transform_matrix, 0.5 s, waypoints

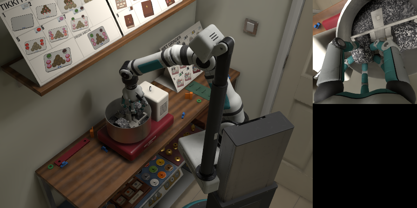R 451 326 1050, 6 -11 -99, 68 73 -4, 53, tips 0 -36 146, 30 -9 145, 18 25 146, -22 30 146, -33 -11 147. Base. Camera -821 722 2286, 68 -28 -68, -37 -93 0
matrix: -0.732 0.678 0.061 0.451 0.671 0.734 -0.107 0.326 -0.118 -0.038 -0.992 1.050; gripper: 0.053; thumb: 0.000 -0.036 0.146; index: 0.030 -0.009 0.145; middle: 0.018 0.025 0.146; ring: -0.022 0.030 0.146; little: -0.033 -0.011 0.147
base: 0.000 0.000 0.000

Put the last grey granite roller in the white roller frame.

matrix: -0.732 0.678 0.062 0.450 0.671 0.734 -0.108 0.326 -0.119 -0.038 -0.992 1.039; gripper: 0.038; thumb: -0.001 -0.018 0.139; index: 0.019 -0.017 0.142; middle: 0.003 0.022 0.140; ring: -0.010 0.003 0.132; little: -0.008 -0.001 0.134
